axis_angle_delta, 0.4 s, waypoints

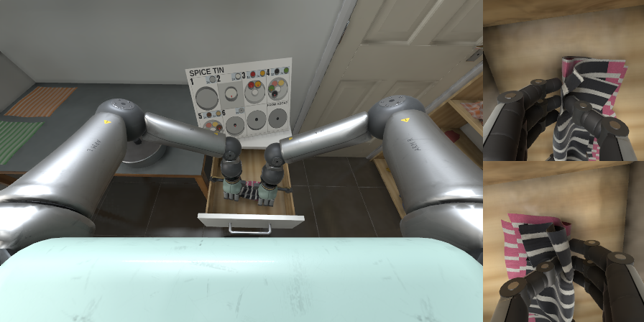R 373 -107 650, -3 0 -100, -100 8 3, 3, tips 0 -8 144, 23 15 147, 0 13 146, -23 16 147. L 394 35 653, -5 0 -100, 98 -21 -5, 1, tips 0 9 144, 23 -11 147, 0 -9 146, -23 -11 146. Base. Head 0 58. Camera 124 0 1373, 53 0 -85, 0 -100 0

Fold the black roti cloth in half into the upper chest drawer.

right position: 0.0 0.0 0.0; gripper: 0.3; thumb: 0.0 0.2 -0.1; index: 0.0 -0.1 0.0; middle: 0.0 -0.4 -0.1; ring: 0.0 -0.1 0.0
left gripper: 0.0; thumb: 0.0 -0.3 -0.1; index: 0.0 0.0 0.0; middle: 0.0 0.7 -0.3; ring: 0.0 0.0 0.0
base: 0.0 0.0 0.0
head: 0.1 0.0
